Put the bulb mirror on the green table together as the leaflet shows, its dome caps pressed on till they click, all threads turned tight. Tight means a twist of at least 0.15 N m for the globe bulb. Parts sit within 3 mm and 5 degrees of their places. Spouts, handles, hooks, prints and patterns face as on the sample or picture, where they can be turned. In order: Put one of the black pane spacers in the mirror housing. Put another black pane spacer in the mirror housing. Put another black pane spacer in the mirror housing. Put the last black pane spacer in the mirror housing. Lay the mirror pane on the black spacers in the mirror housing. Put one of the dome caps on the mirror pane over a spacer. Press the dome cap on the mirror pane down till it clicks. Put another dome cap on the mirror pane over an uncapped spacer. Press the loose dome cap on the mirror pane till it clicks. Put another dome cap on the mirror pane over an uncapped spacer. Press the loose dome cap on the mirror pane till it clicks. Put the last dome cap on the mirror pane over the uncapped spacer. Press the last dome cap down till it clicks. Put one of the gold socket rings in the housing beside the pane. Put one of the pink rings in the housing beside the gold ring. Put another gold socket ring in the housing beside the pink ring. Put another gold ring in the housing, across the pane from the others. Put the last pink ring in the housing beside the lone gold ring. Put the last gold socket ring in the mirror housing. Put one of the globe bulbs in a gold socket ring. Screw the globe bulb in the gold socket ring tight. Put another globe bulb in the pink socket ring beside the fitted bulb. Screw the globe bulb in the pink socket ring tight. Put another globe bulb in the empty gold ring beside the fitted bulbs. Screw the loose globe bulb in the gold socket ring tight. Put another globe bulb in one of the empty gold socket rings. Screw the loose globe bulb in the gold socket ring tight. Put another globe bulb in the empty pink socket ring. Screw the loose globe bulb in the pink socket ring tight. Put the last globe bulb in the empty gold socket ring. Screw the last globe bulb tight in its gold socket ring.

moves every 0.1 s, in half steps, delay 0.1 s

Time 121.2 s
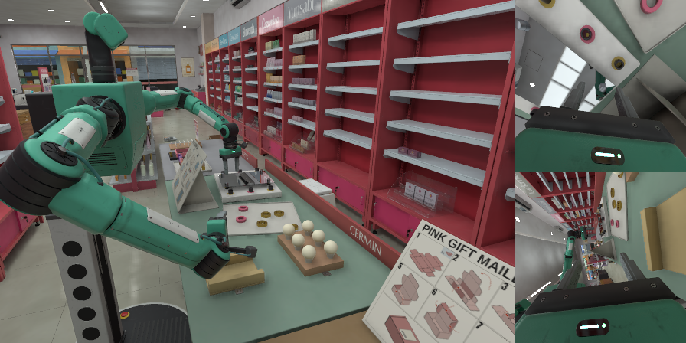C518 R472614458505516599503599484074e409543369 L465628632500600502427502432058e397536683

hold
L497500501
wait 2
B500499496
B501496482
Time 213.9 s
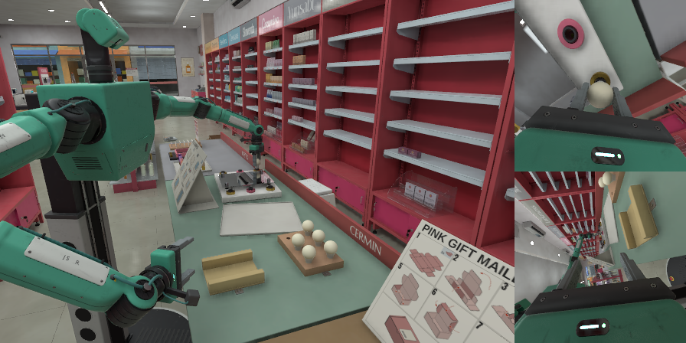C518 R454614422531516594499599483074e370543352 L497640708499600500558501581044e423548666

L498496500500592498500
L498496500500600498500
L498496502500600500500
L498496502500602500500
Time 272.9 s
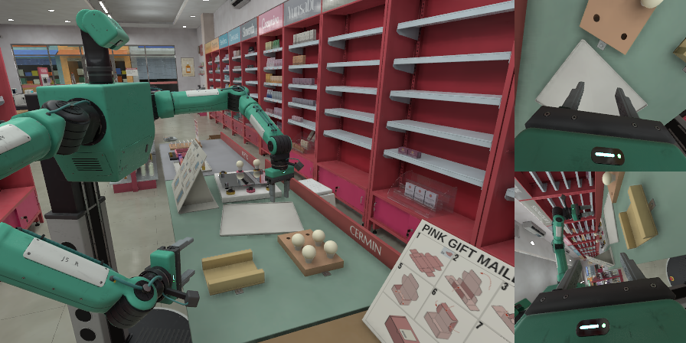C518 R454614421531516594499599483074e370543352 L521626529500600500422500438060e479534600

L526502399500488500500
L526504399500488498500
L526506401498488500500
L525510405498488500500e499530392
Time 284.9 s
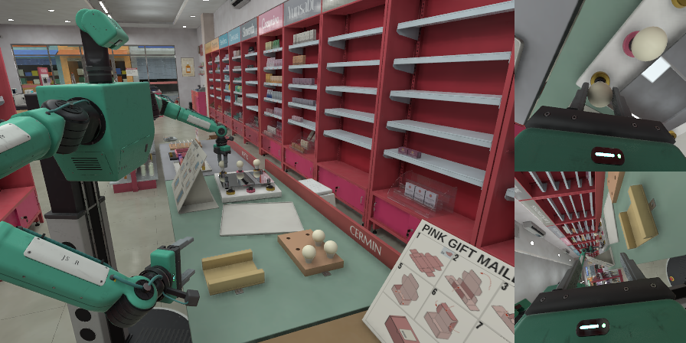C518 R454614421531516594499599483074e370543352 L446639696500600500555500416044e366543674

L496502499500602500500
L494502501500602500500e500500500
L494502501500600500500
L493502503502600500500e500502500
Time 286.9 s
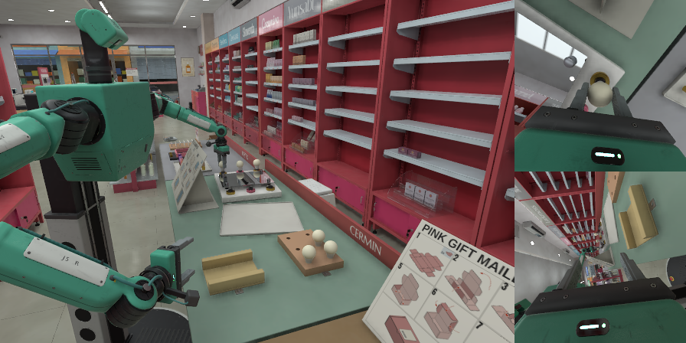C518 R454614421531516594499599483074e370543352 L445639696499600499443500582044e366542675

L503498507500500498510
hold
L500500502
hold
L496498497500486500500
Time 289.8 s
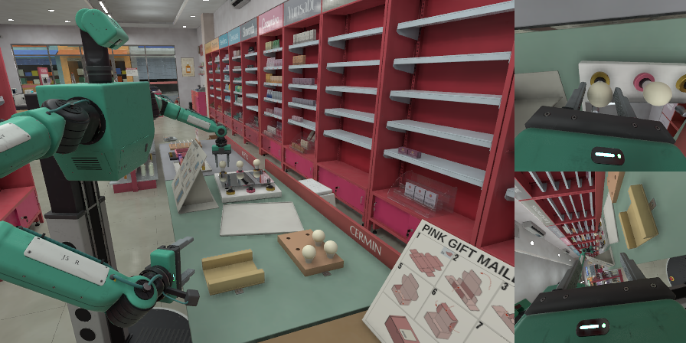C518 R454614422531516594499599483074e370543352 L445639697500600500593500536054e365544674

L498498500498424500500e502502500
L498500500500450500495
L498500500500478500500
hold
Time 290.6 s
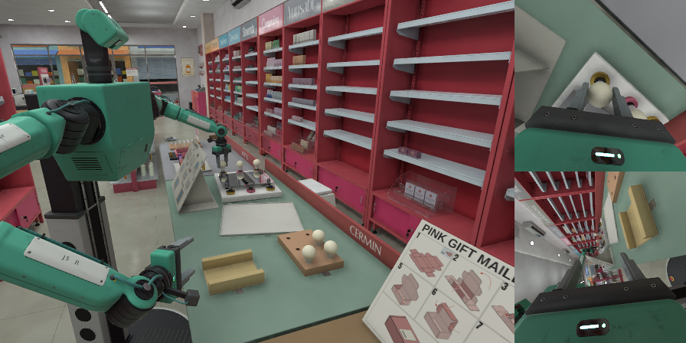C518 R454614422531516594499599483074e370543352 L445640696499600499572501569045e365544674

hold
L500498500500504498495
L500498500500526498500
L500498500500550500500e504502501
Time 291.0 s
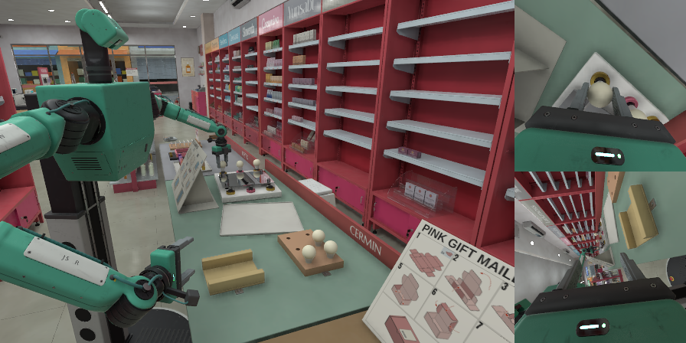C518 R454614422531516594499599483074e370543352 L445640696499600499574501567044e365544674

L500498500502576498500
L500498500502598498500e500500500
L500498500500606498500
L500498500500606498500e500500500
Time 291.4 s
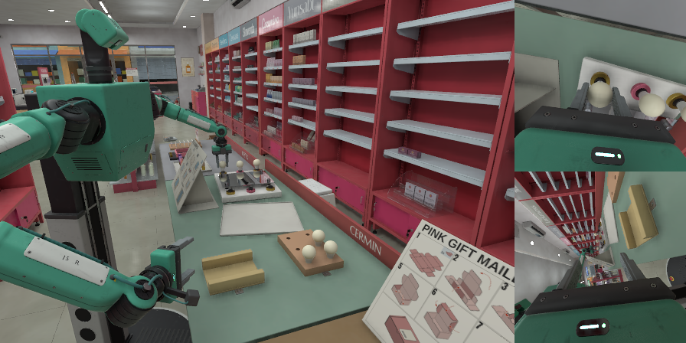C518 R454614422531516594499599483074e370543352 L445640697499600500600501502044e365544674

L498498500500606498500
L498498500500606498500e498498500
L498498500500606498500
L498498500500606498500e500500500
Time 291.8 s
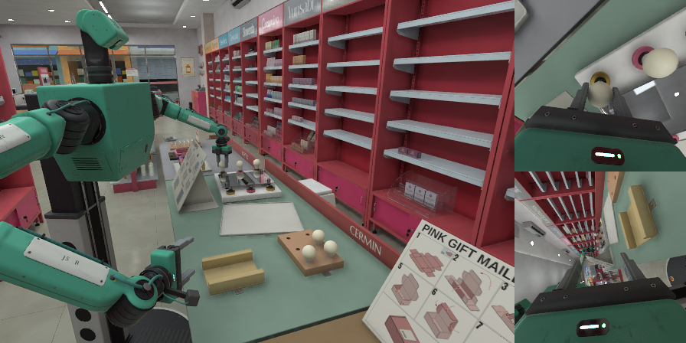C518 R454614422531516594499599483074e370543352 L446640696499600500571500429044e366543674

L496498499500606498500
L496498501500608498500e498502500
L496498501500608500500
L496498501500606500500e502502500
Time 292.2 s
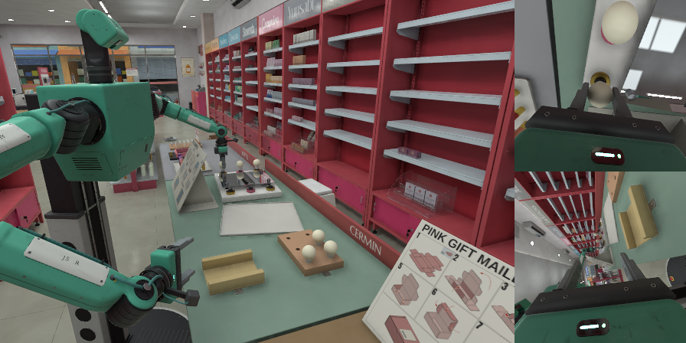C518 R454614422531516594499599483074e370543352 L446640696500600500508500400044e366543674

L495496503502606498500
L495496503502606498500
L495496505502608500500e502500500
L495496505502606500500
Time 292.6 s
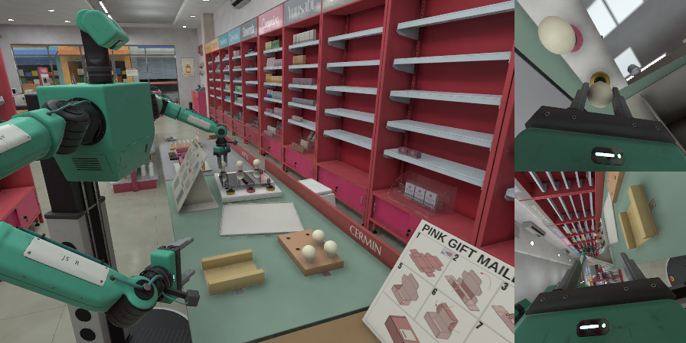C518 R454614422531516594499599483074e370543352 L446640696500600499434499425044e366543674

L497496506502606498500
L497496506502606498500e502498500
L497496506502606498500
L499496506502606498500e500500500
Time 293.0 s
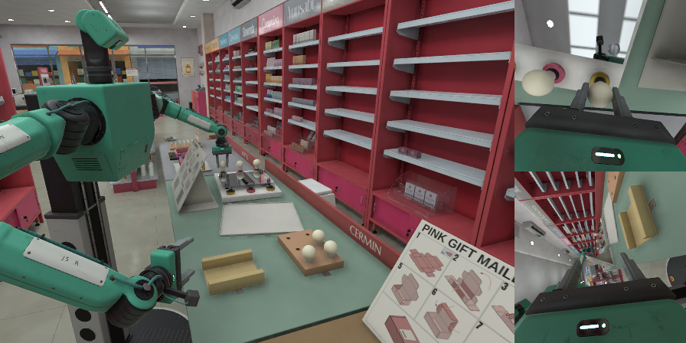C518 R454614421531516594499599483074e370543352 L445640696499600499400499495044e366542675

L499496506501606496500
L499496506501604496500e498502500
L499496506502586498500
L501496506502564498500
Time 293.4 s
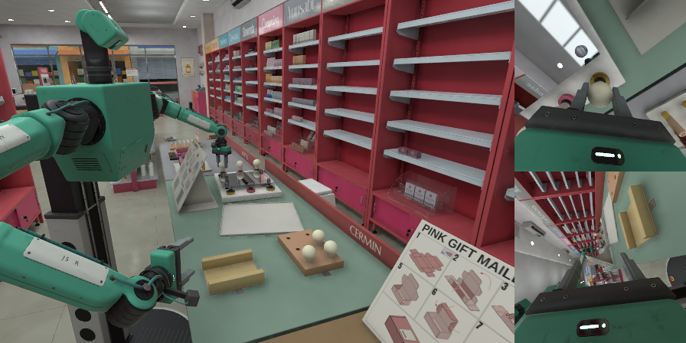C518 R454614421531516594499599483074e370543352 L445640696499600499426500567044e366542675

L501496506500536498500
hold
hold
hold
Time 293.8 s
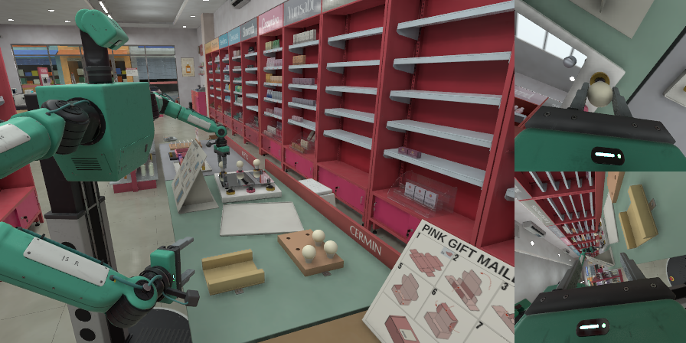C518 R454614421531516594499599483074e370543352 L445640696499600499443500582044e367542675

L501496504500500498511
hold
hold
hold
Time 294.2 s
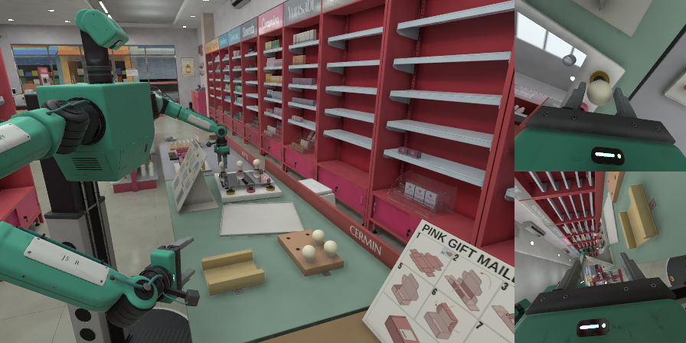C518 R454614422531516594499599483074e370543352 L445640697499600499443500582055e367542675

L498496500500486500500e498506500
L498496500500462500500
L498498500500436500500
L498500500500412500500e500500500
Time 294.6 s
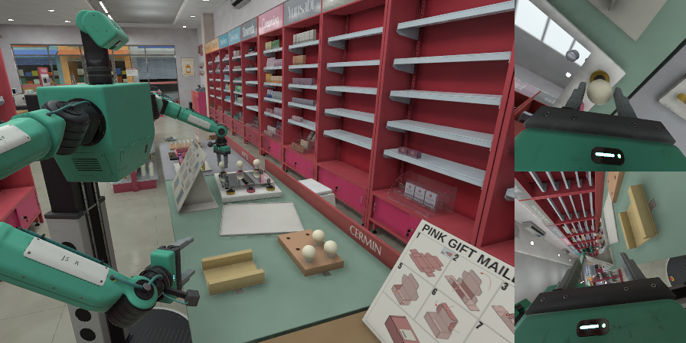C518 R454614422531516594499599483074e370543352 L445640697500600499423500564055e366542675

L498498500500398500500
L498498498500394500500e498502500
L498498498500394500500
L498498500500394500500e496506497
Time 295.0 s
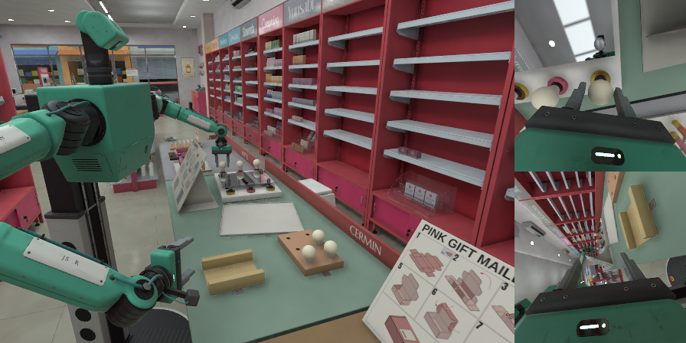C518 R454614422531516594499599483074e370544352 L445640697500600500400500491055e366542675

Re504496501 L498498500498392500500
L498500500498392500500e500500500
L496500499500394502500
L500496500500394502500e504496501
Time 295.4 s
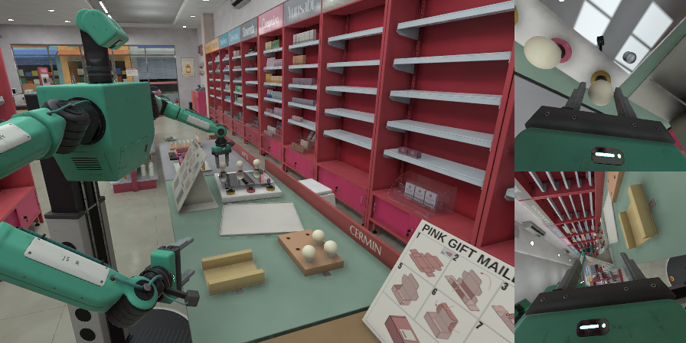C518 R454614422531516594499599483074e370543352 L445640697500600500438500422055e365543674

L500498500500394500500
L498498500500394500500
L498498500498394500500e502500500
L498498500498394500500
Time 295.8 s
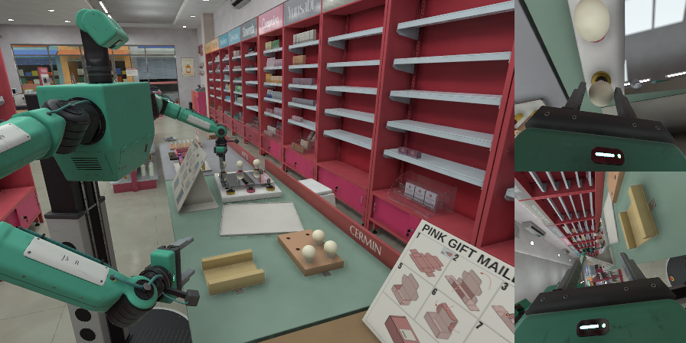C518 R454614422531516594499599483074e370543352 L446640697500600500513500401055e366543674

L496498499500394500500e500504500
L498498500500394500500
L498498500498394500500e502504500
L498498500498392500500
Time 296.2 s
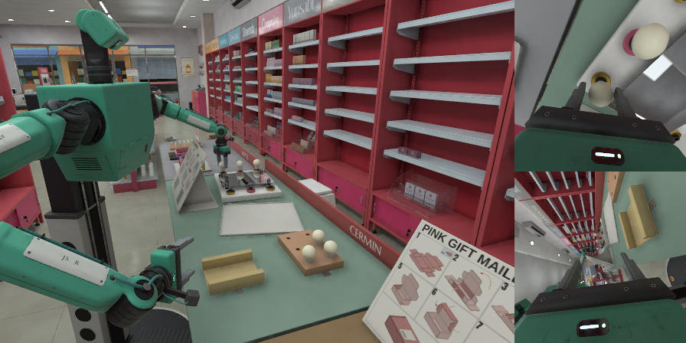C518 R454614422531516594499599483074e370543352 L445640697500600500580500440055e365543674

L498498500500392500500e500504500
L498498500500394500500
L498498500500394500500e500504500
L498498498498392500500
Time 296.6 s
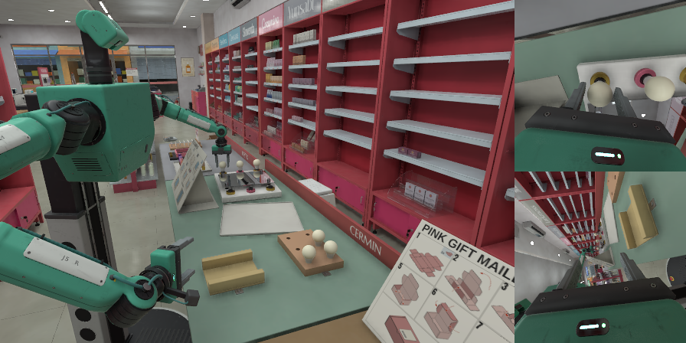C518 R454614422531516594499599483074e370544352 L445640697500600500599500517055e365544674

L498498498498404500500e502504500
L496498499500424500500
L498500500500450500495
L498502500500478500500
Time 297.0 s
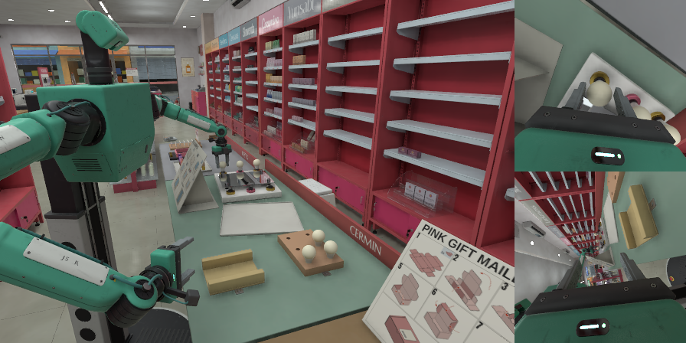C518 R454614422531516594499599483074e370544352 L445640697500600500573500568049e365544674

hold
hold
L498498500500500500495
hold
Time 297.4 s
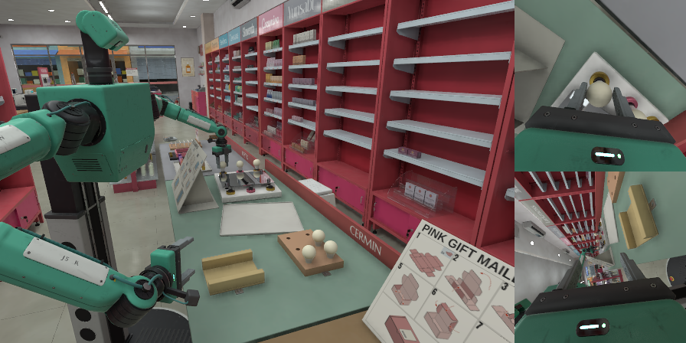C518 R454614422531516594499599483074e370544352 L445640696499600500572501570045e365544674

L500498500500500500495
hold
L500498502500506500500
L500498502500526498500e496506497
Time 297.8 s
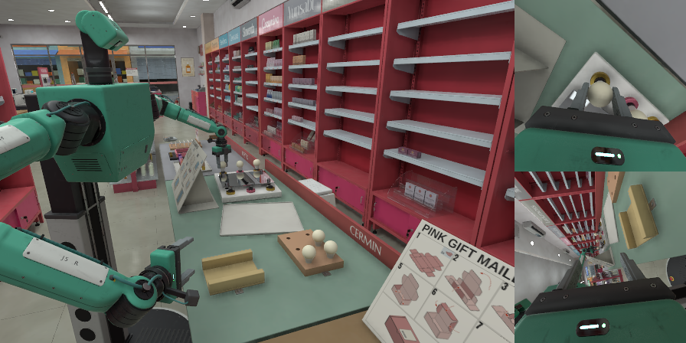C518 R454614422531516594499599483074e370544352 L445640696499600500573501569043e366544674

L500498502500550498495
L500498502500576500500
L500498502502598498500e498502500
L500498500502606498500
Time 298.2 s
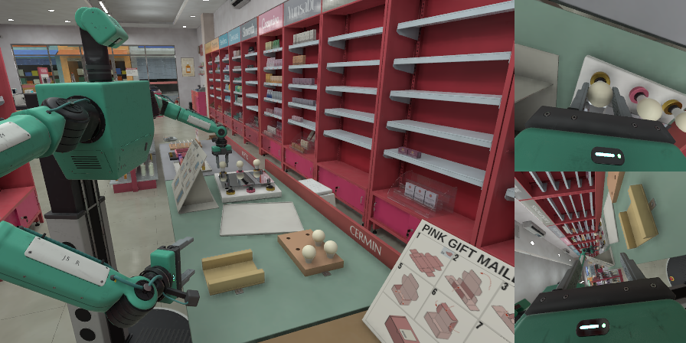C518 R454615422531516594499599483074e371543352 L445640696499600500599501513043e365544674

L500498500500608498500e500502500
L500498500500608498500
L498498500502608498500
L498498502502606498500e498500500
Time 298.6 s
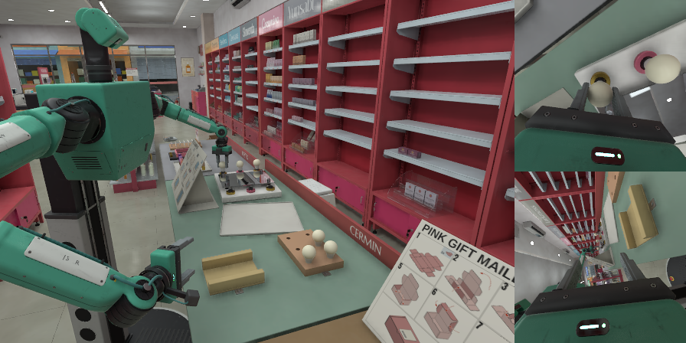C518 R454614422531516594499599483074e370543352 L445640696499600500583500445043e366543674

L498498502500606498500
L498498502500606498500e498502500
L498498502500606498500
L498498502500606498500e498500500
